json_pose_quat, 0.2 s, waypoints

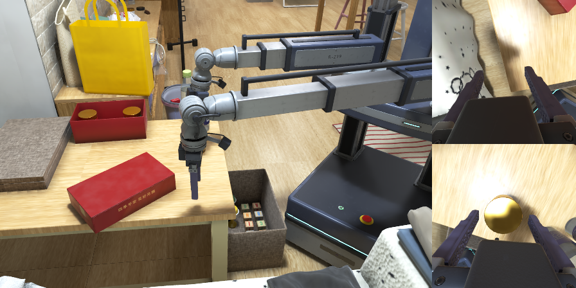R 471 -540 114, 15 -9 -99, -50 -87 0, 80. L 714 -314 110, 0 0 -100, -80 -60 0, 66. Camera 1267 220 770, -64 -53 -56, -64 77 0
{"right": {"position": [0.471, -0.540, 0.114], "rotation": [0.023, 0.963, -0.256, 0.083], "gripper": 0.080}, "left": {"position": [0.714, -0.314, 0.110], "rotation": [0.001, -0.894, 0.448, -0.001], "gripper": 0.066}}

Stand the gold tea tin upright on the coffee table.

{"right": {"position": [0.471, -0.540, 0.102]}, "left": {"position": [0.714, -0.313, 0.098]}}
